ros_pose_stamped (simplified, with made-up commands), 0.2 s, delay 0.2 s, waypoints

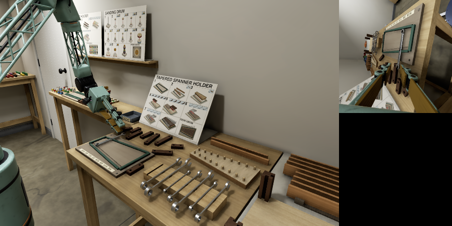R 574 -87 55, 0 -85 -53, 0 53 -85, 34. Base. Camera 12 -930 481, 70 62 -34, 66 -75 -1
pose: {position: {x: 0.5745, y: -0.0869, z: 0.0548}, orientation: {x: -0.001, y: 0.875, z: -0.485, w: 0.000}}
gripper: {position: 0.0342}
base: {forward: 0.0000, left: 0.0000, turn_left: 0.000}

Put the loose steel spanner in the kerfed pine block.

pose: {position: {x: 0.5723, y: -0.0995, z: 0.0428}, orientation: {x: -0.001, y: 0.877, z: -0.481, w: 0.002}}
base: {forward: 0.0000, left: 0.0002, turn_left: 0.000}
